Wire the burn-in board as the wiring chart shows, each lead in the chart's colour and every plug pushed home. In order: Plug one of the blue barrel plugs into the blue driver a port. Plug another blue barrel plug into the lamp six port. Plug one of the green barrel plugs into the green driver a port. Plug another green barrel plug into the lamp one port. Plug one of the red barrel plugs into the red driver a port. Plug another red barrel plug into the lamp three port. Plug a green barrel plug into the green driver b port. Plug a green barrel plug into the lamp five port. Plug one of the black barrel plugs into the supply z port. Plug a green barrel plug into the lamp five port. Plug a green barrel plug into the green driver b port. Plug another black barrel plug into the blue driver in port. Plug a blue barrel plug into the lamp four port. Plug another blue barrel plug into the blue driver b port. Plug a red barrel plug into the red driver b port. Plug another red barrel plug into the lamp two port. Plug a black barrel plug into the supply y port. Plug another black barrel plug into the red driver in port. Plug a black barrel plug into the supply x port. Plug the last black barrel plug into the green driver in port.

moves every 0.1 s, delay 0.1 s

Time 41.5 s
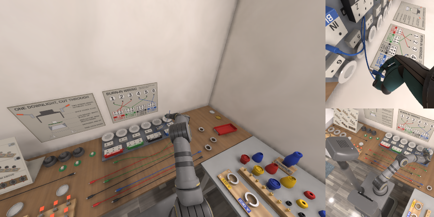C535 R518652437504548588401493509000t515531589i516549591m505538553e520590328

R514548521
R506547511
R502539505
R501530501
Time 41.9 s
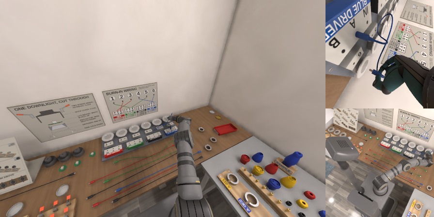C535 R522666444505547588401493509000t515531589i516549591m505538553e527609333

R500519500
R500510500
R500504500
hold
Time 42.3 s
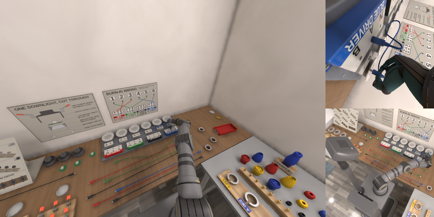C535 R523672444505547588401493509000t515531589i516549591m505538553e528615334

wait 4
R499500500
hold
hold
R499503500502500501500
R500506500504500502500
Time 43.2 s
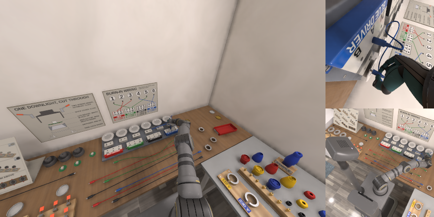C535 R522672444505547588401493509000t515531589i516549591m505538553e528616334

R500508500
R501507500503500501500
R500506500
R500506500
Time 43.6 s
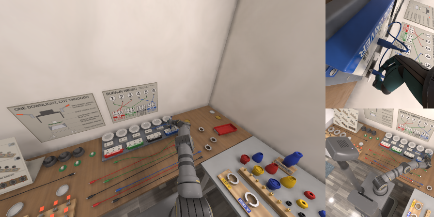C535 R522674444504544590401491509000t515531589i516549591m505538553e529618334

R500505500
R500505500
Rt503515491i503485489
hold
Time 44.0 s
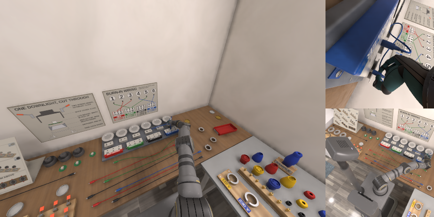C535 R522676445504544590401491509000t514531589i516549591m505538553e529619334

hold
R500503499497500500500t504516490i504483488
R500503499493499501500t504517489i504482487
R499502499490499502500t504518489
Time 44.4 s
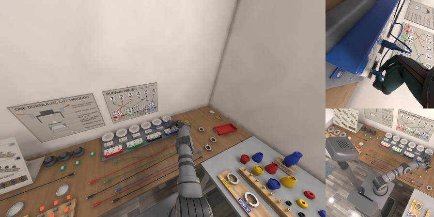C535 R523676445504545589401491509000t515531589i515549591m505538553e529619334

R499503499489499502500
R500504499
R500506499
R500508499
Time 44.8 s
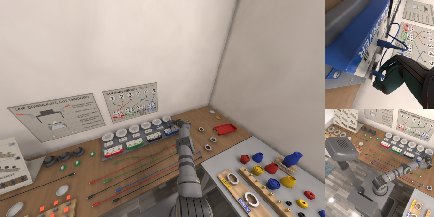C535 R522676444502553585401490508000t514531590i515549591m505538553e530621334

R501509499
R501510499
R501511499499500500500
R501512499
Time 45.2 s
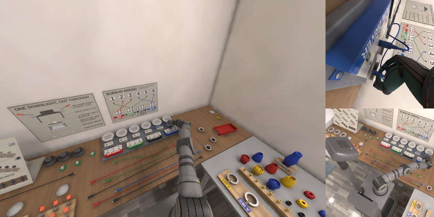C535 R523677445502553585401490508000t513531589i515549591m505538553e531623334

R501513499
R501511500
hold
R500507500
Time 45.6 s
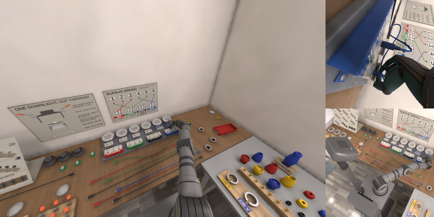C535 R521677448502553585401490509000t513531589i515549591m505538553e529623338

R500504500
hold
hold
hold
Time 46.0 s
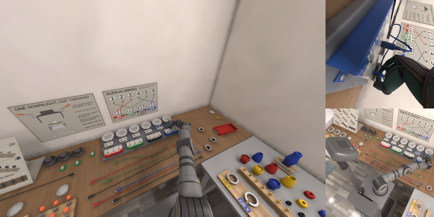C535 R521677448502554584401490509000t513531589i515549591m505538553e529622338

hold
R500503500t503510495i502490494
R499501500t499500500i500499500
Rt500499500i500501500
R500498499t500498500i500502500
R501490493t501498500i500502500
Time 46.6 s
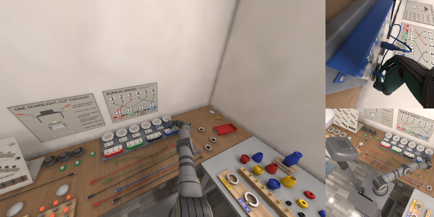C535 R522678444502554584401490508002t513529589i515550591m505538553e531623334

R501481486499501500500t501497500i500503500
R503473480498507501500t500495500i499505500m500499503
R505469476495514502500t500495501i499504500m500499506
R508469475493520504500t501497501m500499506
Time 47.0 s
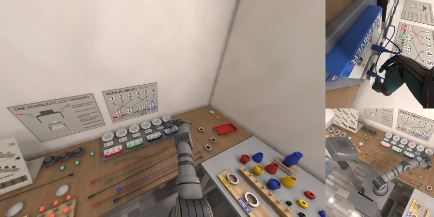C535 R523673440505555584401490512007t513526589i515554591m505537555e528613334

R511470474491523504500m500500505
R514473473491524504500m500500504
R518476473490525504500
R522480472490525504500
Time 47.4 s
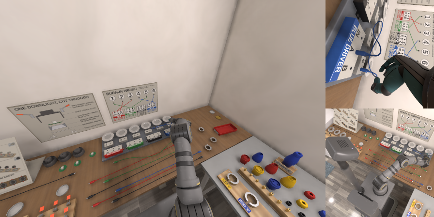C535 R527664432521562576407488536010t514524590i514556591m505536561e522593329

R525485472490525504500t500499500
R526493471491525504500
R527500471491525504500
R525509472491525505500
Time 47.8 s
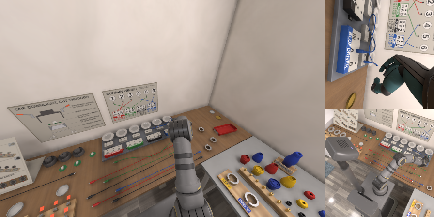C535 R535660423536570561421489560010t514523590i514556591m505536562e519582322

R524516474491525505500
R520523477491525504500
R517528480491525504500
R513533484491525504500
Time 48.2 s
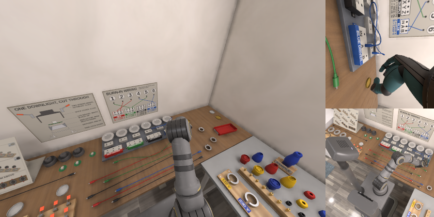C535 R543665414547577543440492580011t514523590i514556591m505536562e517578320

R511535487491524504500
R507536491492522503500
R505536493493518503500
R503532496495512502500
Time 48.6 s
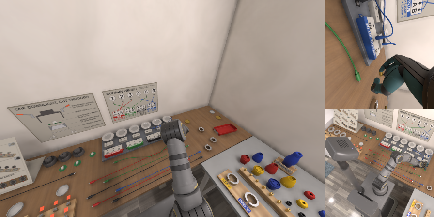C535 R547676410552582523462498593011t514523590i514556591m505536562e512583322

R502526498
R501517499499503500500
hold
hold
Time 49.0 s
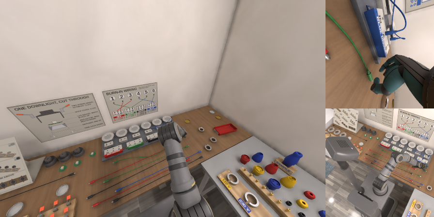C535 R547684409552584516470500595011t514523590i514556591m505536562e509589325

hold
hold
R502506500
R504513499500501500500
R504516499
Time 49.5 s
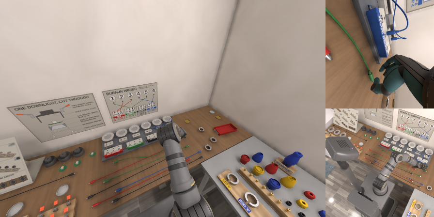C535 R547685409552584516470500595011t514523590i514556591m505536562e508590325

R502515499
R501512500
R500510500
R500507500
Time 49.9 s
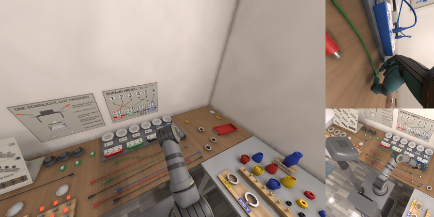C535 R548690408553584516471500596011t514523590i514556591m505536562e507594327

hold
hold
hold
Rt500502501i500498501
Rt501505501i501496501
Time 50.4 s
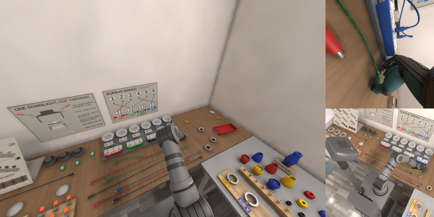C535 R548691409552584516471500596011t514523590i514556591m505536562e507595327

hold
Ri501495500
Ri500495500
Ri500495500
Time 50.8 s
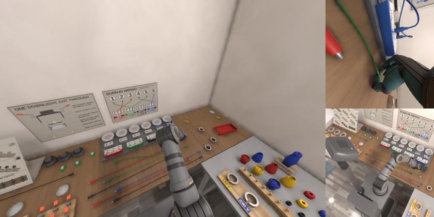C535 R546689412552584516472500596005t514527591i515552592m505536562e504594331

Rt500497500i500495500
Ri500495500
hold
Ri501495500
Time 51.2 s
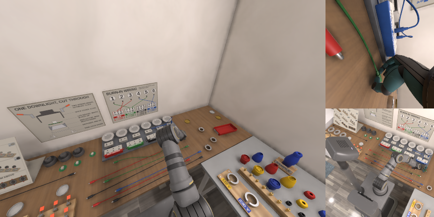C535 R548691409552584516471500596004t514525591i515548591m505536562e507595327

hold
Rt501501500i500500501
Rt501508497i501495497m500500499
Rt502515493i502489493m500500497
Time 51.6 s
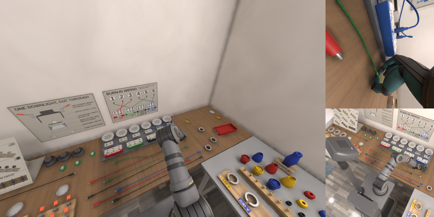C535 R546689412552584516472500596004t514525591i516546591m505536562e504594331

R501502499t502518490i503485489
R501498499m500500497
R501492499t502518490i503483489m500500497
R501485499500500500500
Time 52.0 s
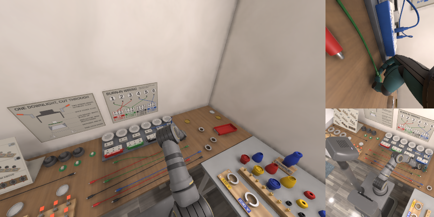C535 R548690408552584516471500596002t514527590i516546591m505536559e507595327

R500478500t502514493i502486491m500500497
R500473500t502510495i502490494
R500471500t502508496i501492495m500500498
R500478500m500500498
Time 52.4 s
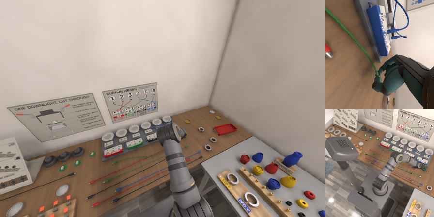C535 R548684408552584516471500596002t514527591i515546592m505536555e508591325

R500487500
hold
Rm500501499
hold
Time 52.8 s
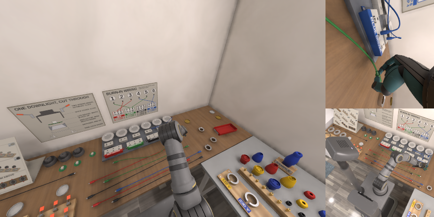C535 R548680408552584516471500596002t515526591i516546592m505537553e509586324

hold
R496488498501503505500
R491478496503505511500
R481470492505508517500
R471468488506510520500
